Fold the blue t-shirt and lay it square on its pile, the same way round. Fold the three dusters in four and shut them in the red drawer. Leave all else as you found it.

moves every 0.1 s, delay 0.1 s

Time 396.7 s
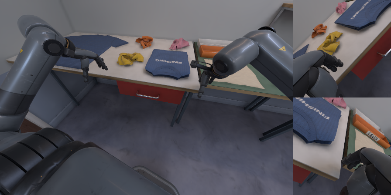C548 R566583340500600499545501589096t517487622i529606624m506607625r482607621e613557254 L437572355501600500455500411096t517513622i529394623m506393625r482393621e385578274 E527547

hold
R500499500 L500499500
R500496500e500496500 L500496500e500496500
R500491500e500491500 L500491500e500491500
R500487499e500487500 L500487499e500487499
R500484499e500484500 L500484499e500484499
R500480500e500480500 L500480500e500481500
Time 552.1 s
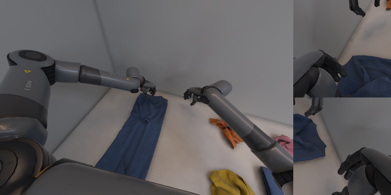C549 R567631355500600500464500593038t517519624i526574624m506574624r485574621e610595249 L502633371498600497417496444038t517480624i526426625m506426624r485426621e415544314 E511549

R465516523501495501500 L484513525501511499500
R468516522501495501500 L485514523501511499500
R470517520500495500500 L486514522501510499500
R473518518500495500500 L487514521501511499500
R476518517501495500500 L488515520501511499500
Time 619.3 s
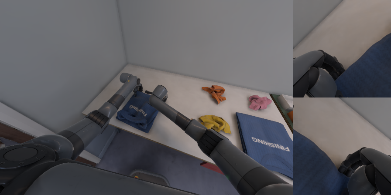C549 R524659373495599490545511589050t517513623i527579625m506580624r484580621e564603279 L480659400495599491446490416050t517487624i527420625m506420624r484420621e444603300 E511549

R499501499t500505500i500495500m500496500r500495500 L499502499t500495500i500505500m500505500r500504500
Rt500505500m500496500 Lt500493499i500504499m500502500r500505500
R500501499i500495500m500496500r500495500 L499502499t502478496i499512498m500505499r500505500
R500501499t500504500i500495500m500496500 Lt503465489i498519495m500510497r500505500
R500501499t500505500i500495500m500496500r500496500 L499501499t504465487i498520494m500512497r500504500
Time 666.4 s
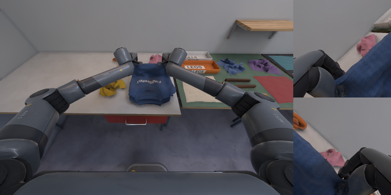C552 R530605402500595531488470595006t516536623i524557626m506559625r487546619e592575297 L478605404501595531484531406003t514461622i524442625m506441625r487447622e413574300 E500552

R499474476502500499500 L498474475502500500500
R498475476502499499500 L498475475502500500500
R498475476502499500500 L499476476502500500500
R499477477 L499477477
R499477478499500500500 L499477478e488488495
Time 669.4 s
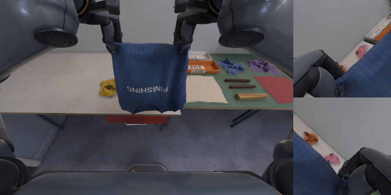C552 R526541333500598517488483598006t516536623i524557626m506559625r488546619e609542287 L474541334500598518484518403003t514461622i524442625m506441625r487447622e391544288 E500552

hold
hold
R500499499 L500499499
hold
hold
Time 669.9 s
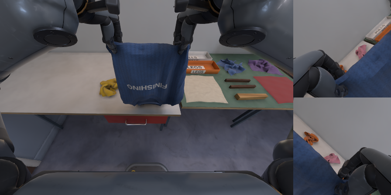C552 R526541332500598517488483598006t516536623i524557626m506559625r487546619e609542288 L474541334500598518484518403003t514461622i524442625m506441625r487447622e391544288 E500552

hold
hold
hold
hold
hold
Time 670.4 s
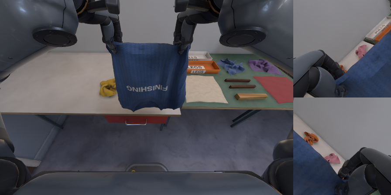C552 R526541332500598517488483598006t516536623i524557626m506559625r488546619e609542288 L474541334500598518484518403003t514461622i524442625m506441625r487447622e391544288 E500552

hold
hold
hold
hold
hold
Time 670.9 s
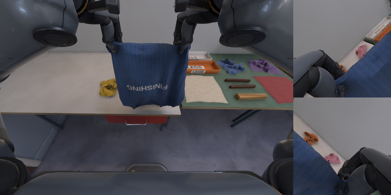C552 R526541332500598517488483598006t516536623i524557626m506559625r487546619e609542288 L474541334500598518484518403003t514461622i524442625m506441625r487447622e391544288 E500552

hold
hold
hold
hold
hold
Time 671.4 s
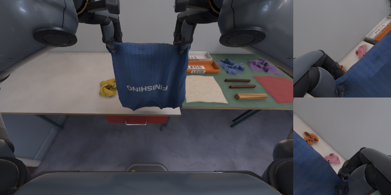C552 R526541332500598517488483598006t516536623i524557626m506559625r488546619e609542288 L474541334500598518484518403003t514461622i524442625m506441625r487447622e391544288 E500552

hold
hold
hold
R500506501 L500506501
R500512502501500500500 L500513503
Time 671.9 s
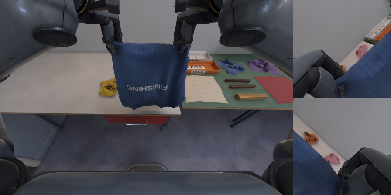C552 R526541332500598518488483598006t516536623i524557626m506559625r487546619e609542288 L474541334500598518484518403003t514461622i524442625m506441625r487447622e391544288 E500552

R500516504 L500516505501500500500
R500516506501500500500 L500515505
R500515507502500500500 L500515507502500500500
R501515509502500500500 L500515509503499500500
R501515511502500500500 L500515511
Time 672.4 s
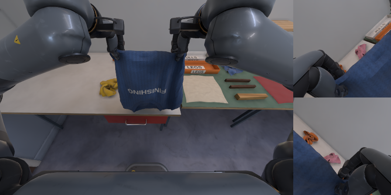C552 R526549335500598520488480597006t516536623i524557626m506559625r487546619e610546286 L474550337500598520484520403003t514461622i524442625m506441625r487447622e389548286 E500552

R501515513502500499500 L500515513502500499500
R500515514503500500500 L500515514503500499500
R500515515503500500500 L500515514503500500500
R500515514 L501515514502500500500
R501515514502499500500 L501514515502500500500
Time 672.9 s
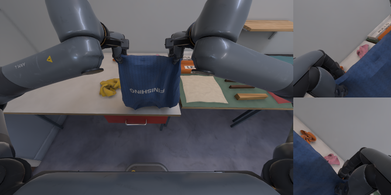C552 R526558343501597524488476596006t516536623i524557626m506559625r487546619e611551285 L474558344501597524484524404003t514461622i524442625m506441625r487447622e389553285 E500552

R501515515503499500500 L500514515502500500500
R501514515503500500500 L500515515503500500500
R500514515503500500500 L500515515503500500500
R500515515 L500515515502500499500
R500515516502500500500 L500514516502500499500
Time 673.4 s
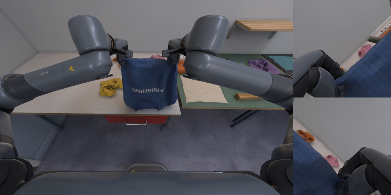C552 R527566351501596528488472595006t516536623i524557626m506559626r487546619e611556284 L474566353500596528484528405003t514461622i524442625m506441625r487447622e389557285 E500552

R500514516503500500500 L501514517503500500500
R501514516503500500500i498474488 L501515517503500500500
R501515516503500500500 L500514516503500500500
R501515516503500500500 L500514515503500500500
R501515516 L500515515
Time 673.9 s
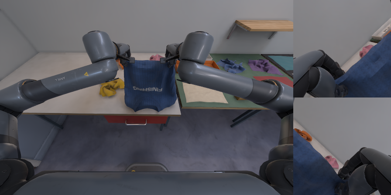C552 R527574360501595533488468594006t516536623i524557626m506559626r487546619e610560285 L475574362501594533484532407003t514461622i524442625m506441625r487447622e390562286 E500552

R501515516501500500500 L501515516
R500515516m500485493 L501515517501500499500
R501515516e498504502 L500515516
R501515515 L500515515
R501514515t506539480 L501515515e505504504
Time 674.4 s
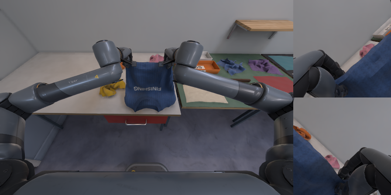C552 R527582369501594534488467594006t516536623i524557626m506559626r487546619e608564286 L475583370501594534484534407003t514461622i524442625m506441625r487447622e393566287 E500552

R501515516 L501515516
R501516516 L500515516
R500516516 L500515516
R500515515 L501515516
R501515515 L501515516
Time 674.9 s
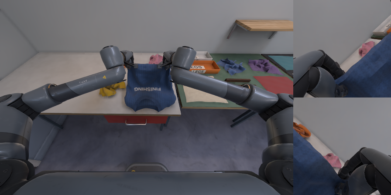C552 R527591379501594534488467594006t516536623i524557626m506559626r487546619e605568289 L475592380501594534484534407003t514461622i524442625m506441625r487447622e397570290 E500552

R502515516 L501515516
R501515516 L501515516
R501515516 L501515516
R501515516 L500515516
R501515516 L500515516500499500500
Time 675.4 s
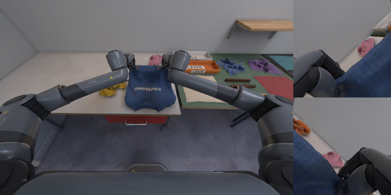C552 R528600387501594534488467593006t516536623i524557626m506559626r487546619e601572291 L476600389501594534484534407003t514461622i524442625m506441625r487447622e401574292 E500552

R501515516 L501514516
R501514516499500500500e492502506 L501514516499500500500
R501514517e492501506 L501514517
R501514517e491502506 L500514517
R501515517 L501515517499500500500
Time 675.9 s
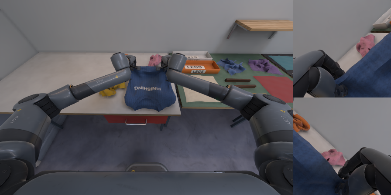C552 R528607396501595533488468594006t516536623i524557626m506559626r487546619e597574293 L476607397501594533484533407003t514461622i524442625m506441625r487447622e406576295 E500552

R501514516499500500500 L501515516
R501514516 L501514516
R501513515 L501513515500500499500
R501513514500500500500 L501513514499500499500e511500506
R501513513 L500513513e511500506
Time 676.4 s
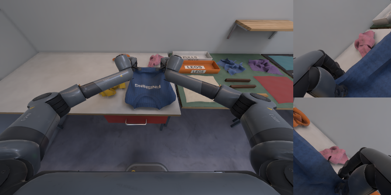C552 R529615404501595531488469594006t516536623i524557626m506559626r487546619e591576297 L477615406501595531484531406003t514461622i524442625m506441625r487447622e413578298 E500552

R501513512 L500513512e511502504
R501513511500499500500 L500513511e511503504
R501513510 L501513510
R501513510 L501513510
R500511509 L501512509
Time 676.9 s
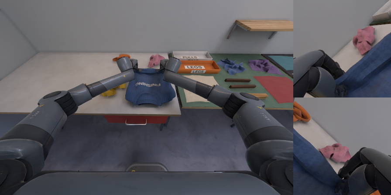C552 R529622411501595531487470594006t516536623i524557626m506559626r487546619e586578299 L477623412501595531484530406003t514461622i524442625m506441625r487447622e419579301 E500552

R500507506 L500508505
hold
hold
hold
L500500501
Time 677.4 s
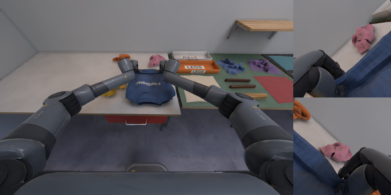C552 R529624413501595531487469594006t516536623i524557626m506559626r487546619e583579300 L477625414501595531484531406003t514461622i524442625m506441625r487447622e422580302 E500552

hold
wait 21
Rt505535483i498476489m500487494r500501500 Lt507469484i498522490m500512494r500502499
Rt503519492i499489494m500495496r499509502 Lt505485493i499510495m500504497r500495500
Rt501497499i501505498m500506498r498517502 Lt503506500i501495499m500493499r499490500
Rt501488500i501512499m500510499r498520502 Lt502515501i501489499m500490499r499488499
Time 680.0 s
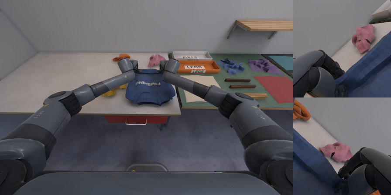C552 R529625413501595531487469594008t516536623i525559625m506561625r487551620e583579300 L477625414501595531484531406005t515462622i525441625m506440625r487444622e422580302 E500552

Rt501486500i501512499m500510499r499514500 Lt502516502i501489500m500490500
Rt500488500i501509499m500507500r499508500 Lt501514501i501491500m500494500r499492499
Rt500496500i500502500m500502500 L500500500t500507501i500497500m500498500
Rm500499501 Lt500501500i500501500m500501500r500497500
Rt500505500i500500501m500499500r500498500 Lt500498500m500501500
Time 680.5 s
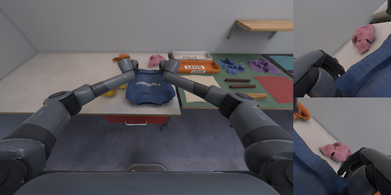C552 R529625413501595531487469594032t517522623i526571624m506571625r485570621e583579300 L477625414501595531484531406034t517479624i526429625m506429625r485430621e422580301 E500552

R500500500t500512498i500498499m500498499 Lt500497500
R500499501t501517497i500494499m500497499 L500499501
Rt501511498r500499500
R500499501t500503500i500498500r500498500 L500499501
R500499502t500498501m500498500r500497500 L500499501
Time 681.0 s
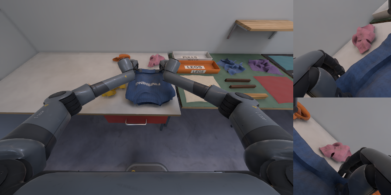C552 R529624413501595531487469594014t518537621i525566624m506568624r486567621e582579300 L477625414501595531484531406030t517477624i526430625m506430625r485430621e422579302 E500552

R500499502t500497501r500497500 L501499502
R500499502t500497501i500501500 L501499502
R500499502t500497501r500498500 L500499502
R500498502i500501501 L500498503
R500499503t499498501m500500501 L500498504
